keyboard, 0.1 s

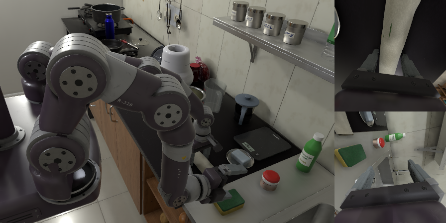R 236 608 524, 85 31 42, 27 -95 14, 94. L 174 772 782, 3 100 2, -88 4 -46, 64. Base. Camera 789, 3 57 82, 100 -6 0

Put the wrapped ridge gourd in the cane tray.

L> x5
